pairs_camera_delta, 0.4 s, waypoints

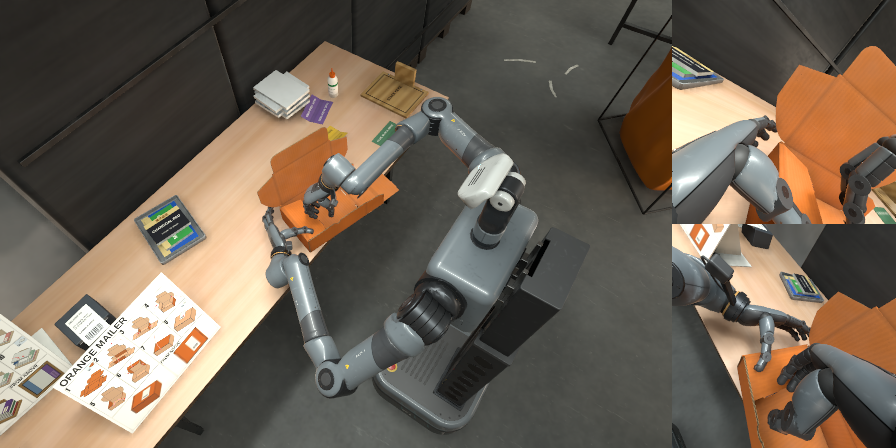R -42 -34 1439, 28 56 78, -93 -3 36, 35, tips 17 21 123, 26 73 125, 6 73 124, -15 73 121. L -143 -17 1490, 55 -55 63, 83 46 -32, 96, tips 21 35 108, 31 -127 108, 6 -128 110, -20 -127 107. Base. Camera 2237, -4 -51 -86

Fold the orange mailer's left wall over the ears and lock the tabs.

R: position x=-27 y=-2 z=-3 rotation rx=+1.2 ry=-13.1 rz=-10.8 grip=+7 thumb thumb_x=+0 thumb_y=-3 thumb_z=+0 index index_x=+0 index_y=+4 index_z=+0 middle middle_x=+0 middle_y=+3 middle_z=+0 ring ring_x=+0 ring_y=+3 ring_z=+0 | L: position x=+0 y=+8 z=+9 rotation rx=+1.2 ry=-1.2 rz=+1.4 thumb thumb_x=-5 thumb_y=-5 thumb_z=+3 index index_x=+0 index_y=+2 index_z=+2 middle middle_x=+0 middle_y=+1 middle_z=+1 ring ring_x=+0 ring_y=-1 ring_z=+0 | base forward=+0 left=+0 turn_left=+0.1
